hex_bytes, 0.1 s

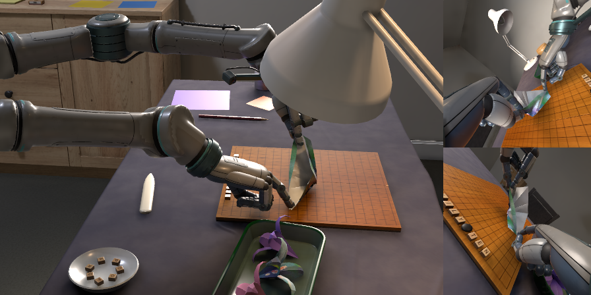R 59 510 831, 22 97 -5, 97 -21 14, 0, tips 33 78 94, 28 110 116, 5 29 74, -8 26 69, -19 29 64. L 144 426 968, 25 90 -35, -28 41 86, 0, tips 14 -42 123, 18 -52 120, 7 -33 71, -8 -28 65, -17 -31 57. Camera 1255, 0 42 91, 100 0 0

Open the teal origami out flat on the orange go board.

800800800800800800FFF8008008008008008008008008008008008008008008007EE8147FC800800800FFA800800800800800800800800800800800800800800800
